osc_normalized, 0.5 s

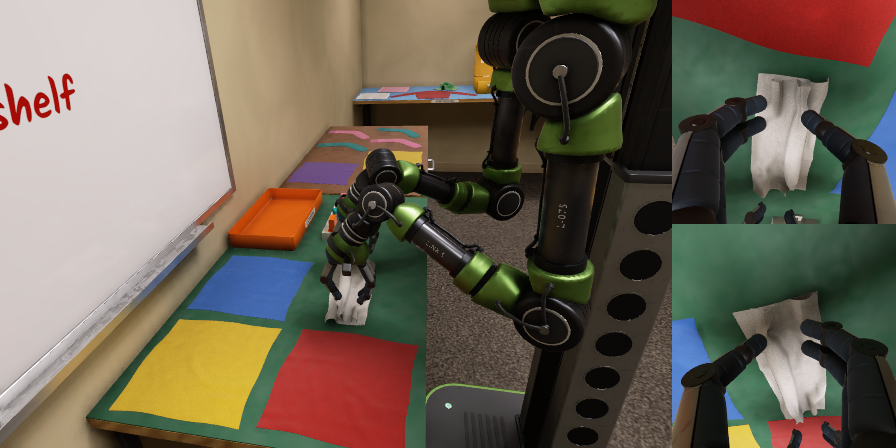R 427 -78 67, 0 0 -100, -100 6 0, 33, tips 0 -26 145, 12 24 147, -12 24 147. L 409 111 64, 0 0 -100, 100 8 0, 33, tips 0 26 145, 12 -25 146, -12 -25 146. Base. Camera 252 822 614, 22 -86 -46, -98 -21 -6

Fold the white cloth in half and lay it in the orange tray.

[-0.148, 0.034, 0.046, 0.000, 0.000, 0.000, 0.37, 0.000, -0.010, 0.000, 0.000, 0.008, 0.000, 0.000, 0.016, 0.000, -0.121, -0.027, 0.048, 0.000, 0.000, 0.000, 0.37, 0.000, 0.015, 0.000, 0.000, -0.016, 0.000, 0.000, -0.016, 0.000, 0.000, 0.000, 0.000]
